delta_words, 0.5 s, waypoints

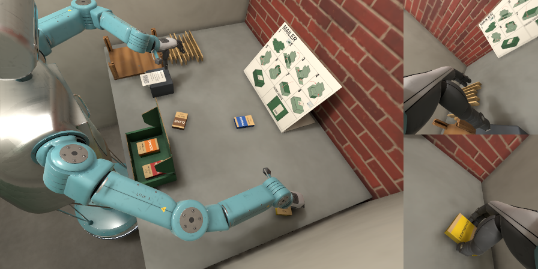R 355 820 176, 0 100 0, 100 0 -5, 51, tips 15 11 124, 22 77 125, 4 78 125. L -94 667 779, 17 97 19, -64 25 -72, 96, tips 15 8 124, 21 -103 125, 4 -102 125. Base. Camera 1617, 4 87 50, 100 -5 0

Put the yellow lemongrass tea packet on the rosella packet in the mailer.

R left 9 up 49 away 47 ccw 7 close 14t500511499i500492499m500496499 L right 0 tipaway 0 open 1t500501500i500500500m500501500 B499500500
